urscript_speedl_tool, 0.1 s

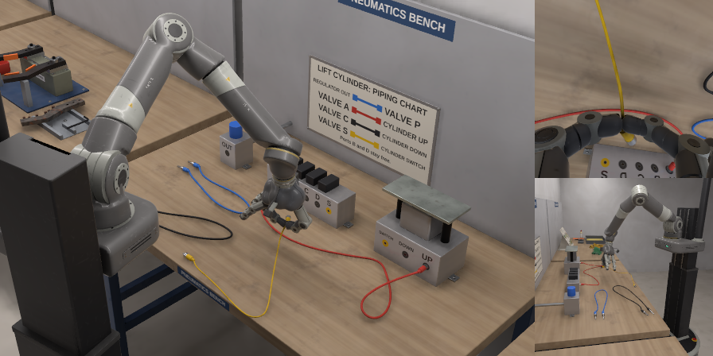R 49 1291 1749, 4 98 21, -85 -8 51, 0, tips 0 -14 158, 30 116 164, 0 7 160, -30 116 164. Base. Camera 1401, 0 54 84, 100 0 0

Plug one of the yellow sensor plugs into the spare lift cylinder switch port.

speedl(in_tool([-0.072, -0.121, 0.032, 0.16, -0.04, 0.64]), a=5)
rq_move(254)
set_thumb([0.000, 0.000, 0.000])
set_index([0.000, 0.000, 0.000])
set_middle([0.000, 0.000, 0.000])
set_ring([0.000, 0.000, 0.000])
set_base([0.000, 0.000, 0.00])
